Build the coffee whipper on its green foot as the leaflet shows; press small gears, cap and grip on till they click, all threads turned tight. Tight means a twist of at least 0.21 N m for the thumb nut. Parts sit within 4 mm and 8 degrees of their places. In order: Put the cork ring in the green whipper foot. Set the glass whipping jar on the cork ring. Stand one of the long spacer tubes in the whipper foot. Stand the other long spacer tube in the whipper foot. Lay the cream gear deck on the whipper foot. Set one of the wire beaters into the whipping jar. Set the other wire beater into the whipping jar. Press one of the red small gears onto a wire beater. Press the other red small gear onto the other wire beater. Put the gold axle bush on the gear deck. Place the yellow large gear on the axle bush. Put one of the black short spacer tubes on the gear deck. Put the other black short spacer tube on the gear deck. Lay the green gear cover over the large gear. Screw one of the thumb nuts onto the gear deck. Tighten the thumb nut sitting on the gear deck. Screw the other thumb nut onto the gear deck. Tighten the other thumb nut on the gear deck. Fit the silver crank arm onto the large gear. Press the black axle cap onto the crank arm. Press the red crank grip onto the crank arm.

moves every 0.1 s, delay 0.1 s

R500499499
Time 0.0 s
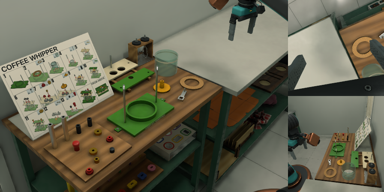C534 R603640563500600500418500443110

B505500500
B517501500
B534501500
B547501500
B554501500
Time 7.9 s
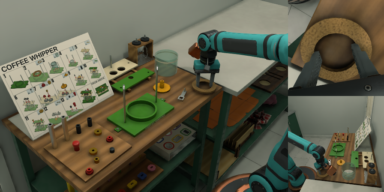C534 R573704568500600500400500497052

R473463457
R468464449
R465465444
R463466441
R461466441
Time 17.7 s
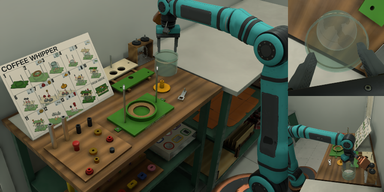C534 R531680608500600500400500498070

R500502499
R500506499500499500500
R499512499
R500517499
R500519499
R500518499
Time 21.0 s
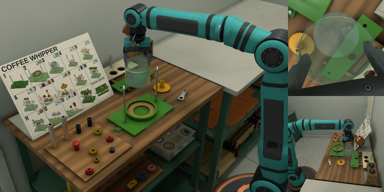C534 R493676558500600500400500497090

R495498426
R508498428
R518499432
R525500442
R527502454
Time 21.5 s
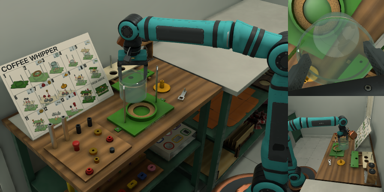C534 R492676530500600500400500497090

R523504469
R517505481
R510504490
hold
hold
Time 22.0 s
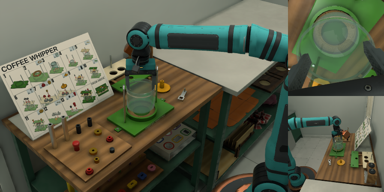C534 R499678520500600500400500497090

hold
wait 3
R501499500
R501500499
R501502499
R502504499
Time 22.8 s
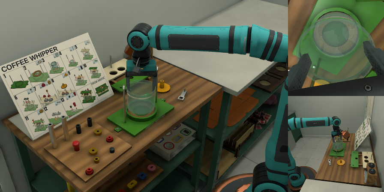C534 R499679519500600500400500497090

R502507500
R502508500
R502508500
R501507500
hold
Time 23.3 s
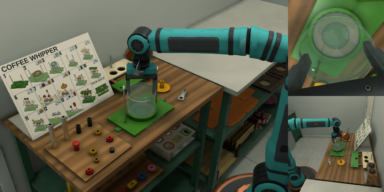C534 R499683519500600500400500497090

hold
hold
R502498499
hold
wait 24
R501498500500500500490
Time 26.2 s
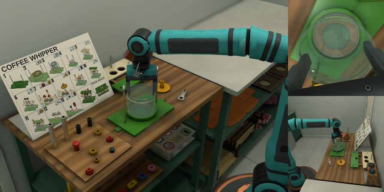C534 R499684519500600500400500497090

R501498500500500500490
R501498500500500500490
hold
hold
hold
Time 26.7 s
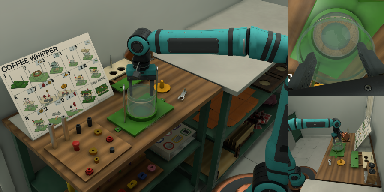C534 R499683519500600500400500497070

R501497500
R501492500
R501484500
R501470499
R499457498500499500466
R492448493500497500500
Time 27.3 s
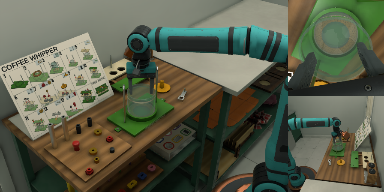C534 R499678519500600500400500497070

R482446488500494500500
R468452480500490500500
R456460474500486500500
R447471467500482500500
R440481464500480500500
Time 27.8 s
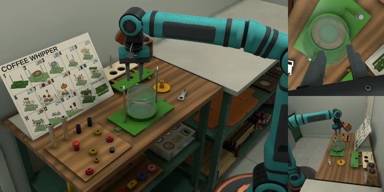C534 R488660513500600500401500486036

R438491461500479500500
R436500461499479501500
R436508460499479501500
R436515461499479501500
R437520461500479500500
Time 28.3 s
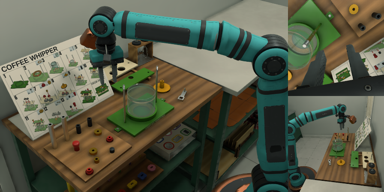C534 R464658499500600500409500459036

R437523461500479500500
R439524462499480500500
R441524463499481501500
R448523468499483501500
R457521473500486501500
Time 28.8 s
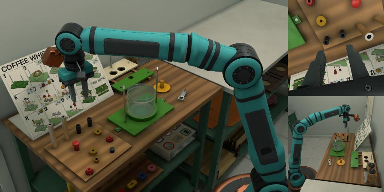C534 R439667485501600500423501436036

R471518481500490501500
R483514488500494501500
hold
R498503498
hold
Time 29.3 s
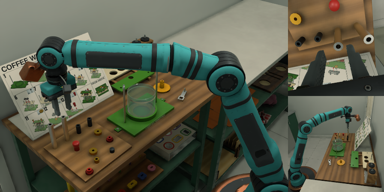C534 R429673479500600500431500428036

hold
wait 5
R502498501
hold
hold
hold
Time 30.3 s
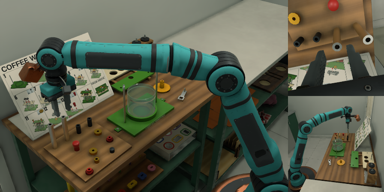C534 R429674479500600500431500428036

R501499499
R501500499
R501503498
R501508498500499500500
R501513497
R501516498
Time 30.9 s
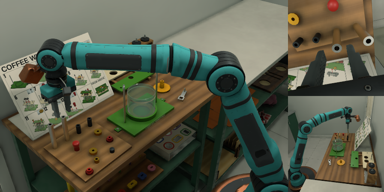C534 R429676479500600500431500427036

R501515499
R501512500
hold
hold
R502500499
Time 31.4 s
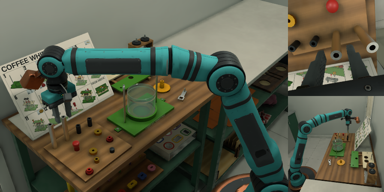C534 R428681479500600500432500427036

R502499499500500500473
hold
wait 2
R501498500
R501496500
R501494500
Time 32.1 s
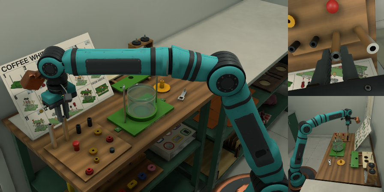C534 R428681479500600500432500427017

R501488500
R501483500
R502477500
R502472500
R502466500
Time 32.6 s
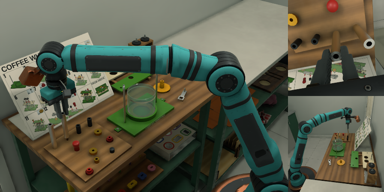C534 R428675479500600500432500427017

R503459500
R509454503
R517451507
R530452513
R541456518
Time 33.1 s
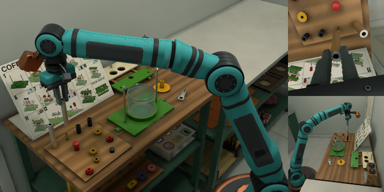C534 R432659480500600500432500427017

R550461522
R556463524
R558465525
R560466526
R560467527
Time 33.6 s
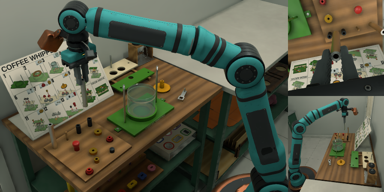C534 R453645489500600500432500427017

R560467526
R559468526500501500500
R558469525
R551475522
R542482518
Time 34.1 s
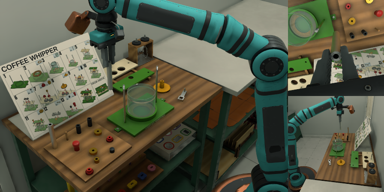C534 R475633499500600500431499428017

R529491512
R519497507
hold
hold
hold
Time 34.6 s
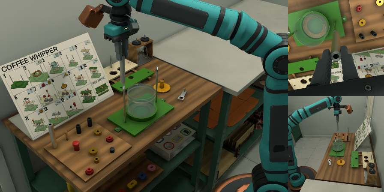C534 R482632502500600500431500428017

hold
R502501501
R502503501
R502508502
R502512501
R502518501
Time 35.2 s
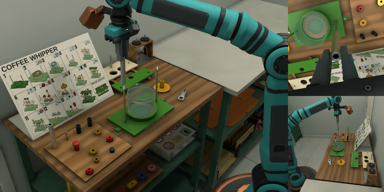C534 R482634502500600500431500428017

R502523500
R502527500
R502530500
R502532500
R502533499
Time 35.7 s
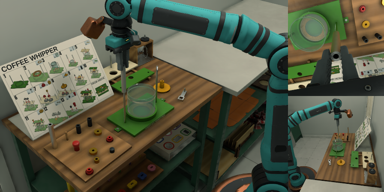C534 R483645503500600500431500428017

R502533499
R502534499
R501534500
R501533500
R502533500
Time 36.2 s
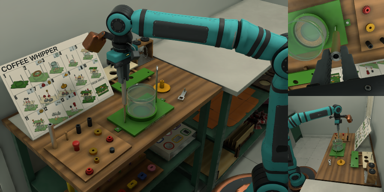C534 R482659502500600500431500428017

R502533500
R502533500
R502533500
R502533500
R502532500
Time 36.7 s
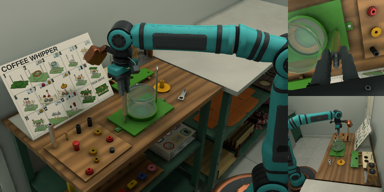C534 R483672502500600500431500428017

R502527500
R501521500
R502513500
hold
hold
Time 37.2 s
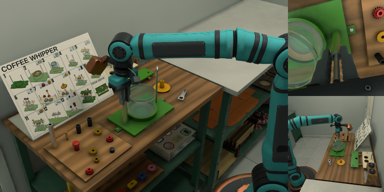C534 R483680502500600500431500428017

hold
R501501500500500500513
hold
hold
R502498500
R502497500
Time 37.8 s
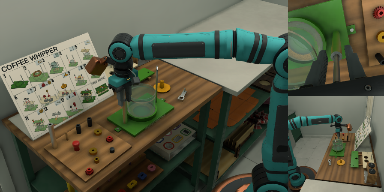C534 R482681502500600500431500428030

R502492500
R501485500
R501470500
R501456500
R501442500
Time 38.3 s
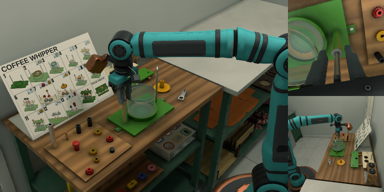C534 R483676503500600500431500428030

R501433499
R498432497
R493438495500500500506
R482455489
R471474483
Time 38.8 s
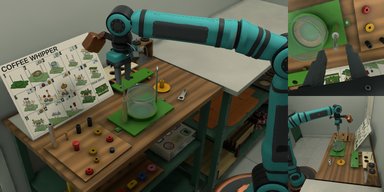C534 R481652502500600500431500428036

R458495475
R449511470
R443521467
R440525465
R439526465
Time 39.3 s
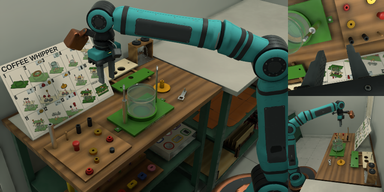C534 R463652492500600500431500428036

R439527465
R439527465
R440527465
R440527465
R442527466
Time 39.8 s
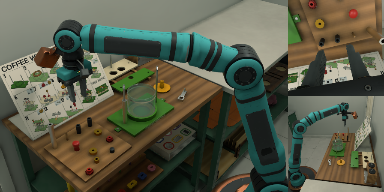C534 R439663479500600500431500428036

R449526470
R458524475
R471519483
R483514489
R492508494
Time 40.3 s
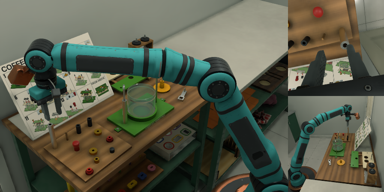C534 R421672470500600500431500428036

hold
hold
hold
hold
R501500499
R501503498
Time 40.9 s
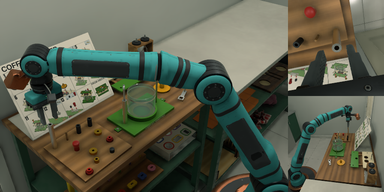C534 R419674468500600500431500428036

R500508498500499500500
R500512498
R501514499
R502514499
R502511500
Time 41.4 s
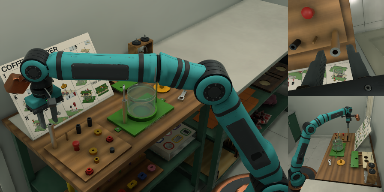C534 R419679468500600500432500427036

hold
hold
R501500500
hold
R501499499500500500473
hold
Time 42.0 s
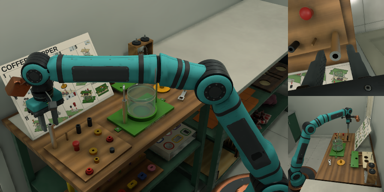C534 R419681468500600500432500427036

hold
R502498500
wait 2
R502497500
R501495500
R501490500
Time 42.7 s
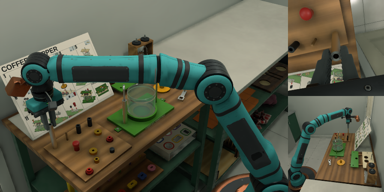C534 R419681468500600500432500427017

R501485500
R502478500
R502472500
R502465500
R503458501
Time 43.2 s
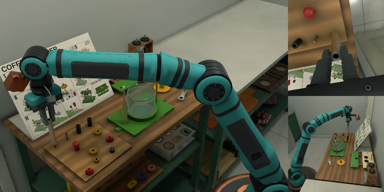C534 R419673468500600500432500427017

R508453505
R516451511
R528455519
R540462528
R551470535
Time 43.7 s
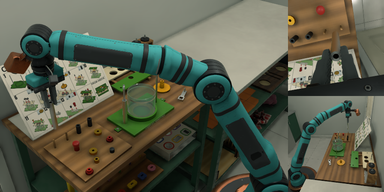C534 R425657473500600500432500427017

R557476540
R560479543
R561480544
R562481545
R562481545
